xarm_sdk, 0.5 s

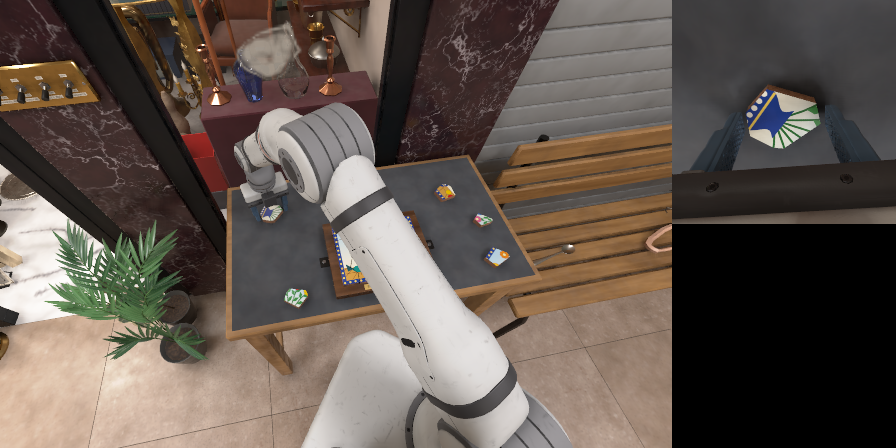R 367 575 22, 0 0 -100, 79 -62 0, 71. Base. Head 26 57. Camera -13 181 739, 49 24 -84, 44 -90 0
arm.set_servo_cartesian([367.3, 575.4, 21.9, 179.9, -0.2, 52.0])
arm.set_gripper_position(550)
base.move(0.0, 0.0, 0.0)
head.move(26.4, 56.6)

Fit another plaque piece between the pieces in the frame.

arm.set_servo_cartesian([367.3, 575.5, 37.3, 179.9, -0.2, 51.9])
arm.set_gripper_position(443)
base.move(0.1, 0.0, 0.0)
head.move(26.2, 56.6)
